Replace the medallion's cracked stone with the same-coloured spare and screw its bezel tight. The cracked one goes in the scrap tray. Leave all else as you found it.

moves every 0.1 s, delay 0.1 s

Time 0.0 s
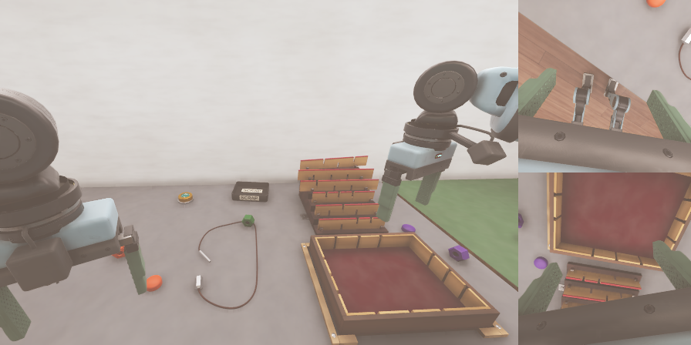C523 R568558336500600500411500455110e623512283 L445565294500600499589500545110e393522239 E473524

hold
E509504
E532514
E565527
E599541
E623551
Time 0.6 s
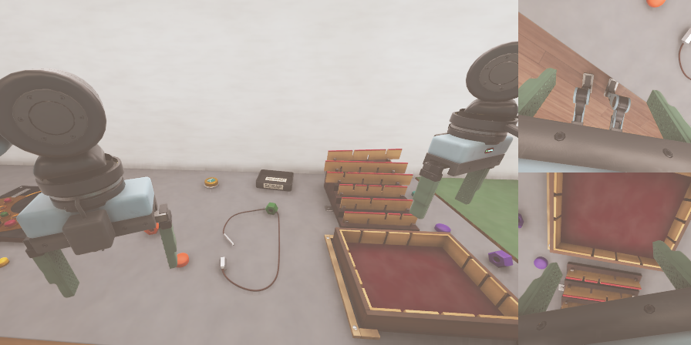C527 R584557324500600499404500470110e630510263 L456563302500600499595500530110e396520257 E482528

E635556
E632555
E615548
E585535
hold
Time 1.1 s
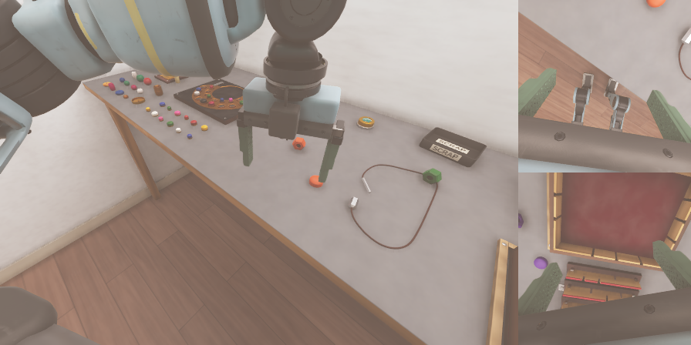C544 R626550247500600500408500540110e621504170 L516557314499600500592500460110e440514319 E524545

hold
hold
hold
hold
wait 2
B502500499
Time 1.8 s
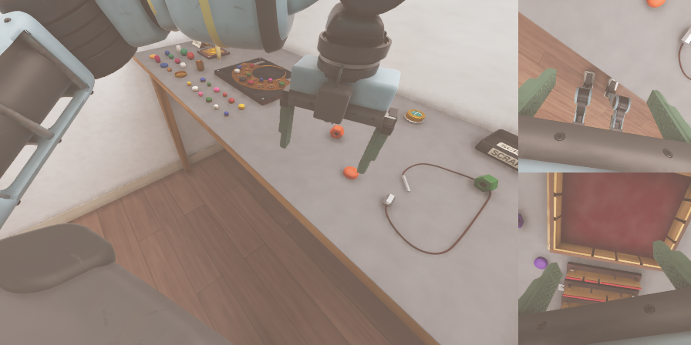C546 R627550237500600500412500547110e616503161 L522556313499600500588500453110e447513324 E528547

B509498491
B521495479
B534492466
B545489455
B553487447
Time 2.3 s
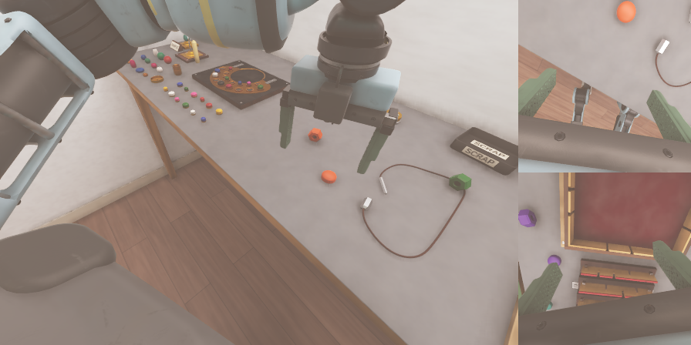C546 R627550237500600500412500547110e617503161 L522556313500600500588500453110e447513324 E528547

B558485442
B560484440
B559484441
B555486445
B547488452
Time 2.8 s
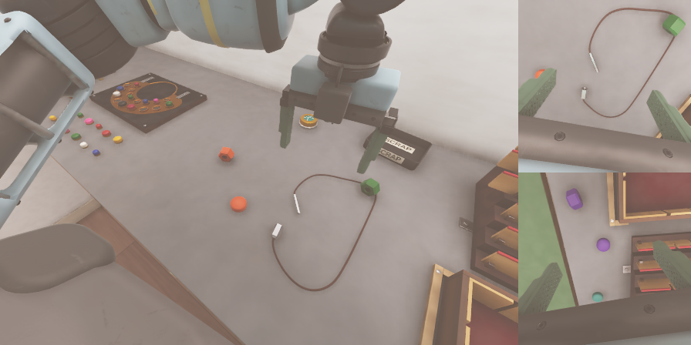C546 R627550237500600500412500547110e616503161 L522557313499600499588500453110e447513323 E528547

B537491461
B526494473
B513497486
hold
hold
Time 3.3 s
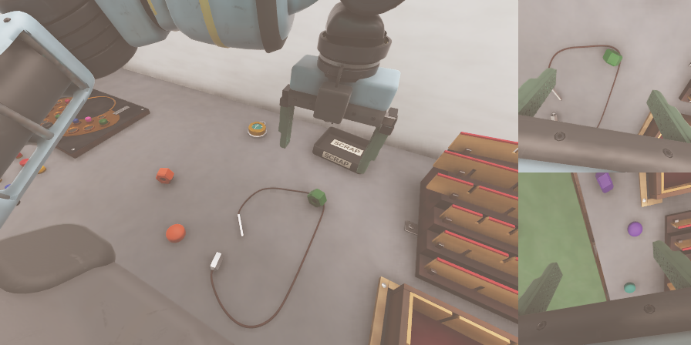C546 R627550237499600499412500547110e616503161 L522557313499600499589501453110e446513323 E528547

hold
hold
hold
hold
hold
hold
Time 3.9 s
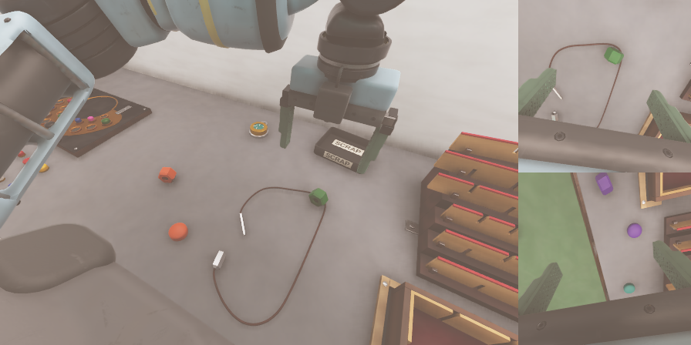C546 R627550237500600500412500547110e616503161 L522556313499600500588500453110e447513324 E528547

R501500500
R502500498
R503500496
R504500494501499500500e499503494
R506501492e499504492
R507501491501499501500e500506491
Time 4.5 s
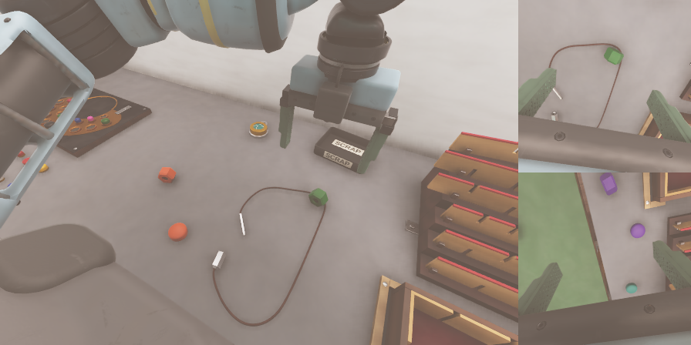C546 R629550235500600500411500546110e616505159 L522556313499600500588500453110e447513324 E528547

R508502490501498501500e500508490
R509503489502497501500e500510489
R509503488502497501500e500511488
R509504487502497501500e500512488
R509506487502496502500e500514488
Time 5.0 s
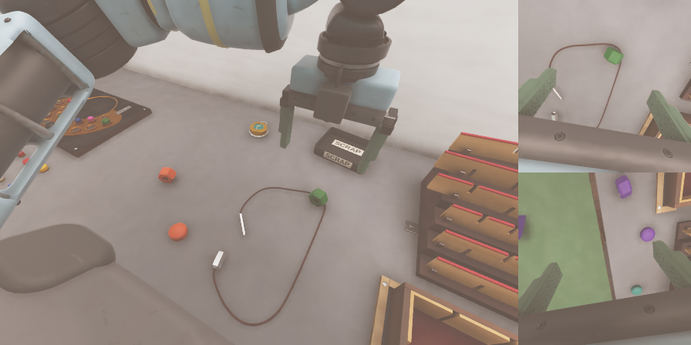C546 R633551229498600504409496542110e616509154 L522556313499600500588500453110e447513324 E528547

R509508488502495502500e501516490
R508509489502494502500e501517490
R506509490502494502500e502519492
R505511492502493502500e503521494
R505512495503491502500e503520496
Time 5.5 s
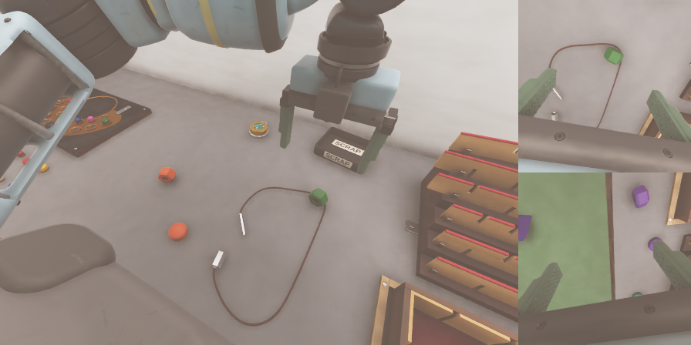C546 R637556223493599508405490531110e617521148 L522556313499600500588500453110e447513324 E528547

R504513498503490503500e503520497
R502513500502489502500e505521502
R500513503502488502500e506522505
R499512506503487502500e507521508
R499511509503486501500e507518509
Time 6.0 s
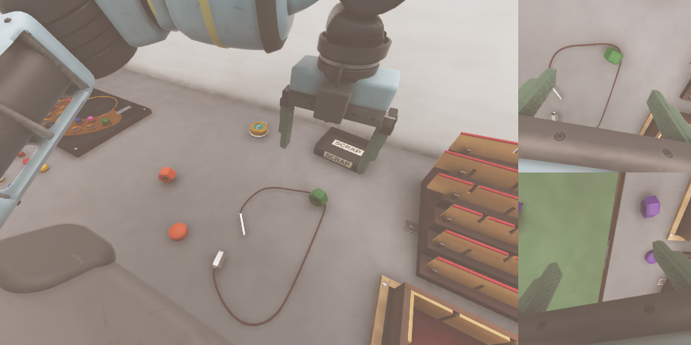C546 R638563224486598511402485509110e620532149 L522556313499600500588500453110e447513324 E528547

R498509512502485500500
R497508514502484500500
R496506515502484499500e507512516 Le500500499
R495504516501484498500e507509516
R495501517501484498500e507506518
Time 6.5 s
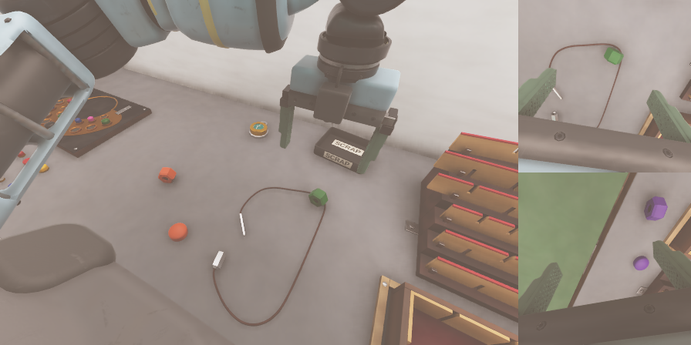C546 R636567232484598510403486479110e623540157 L522557313499600500588500453110e447513324 E528547

R495501518501484498500e507504519
R495499518500485497500e506502518
R496496517500485496500e505500518
R496494516500486496500e505497519
R496494514500487496500e504496518
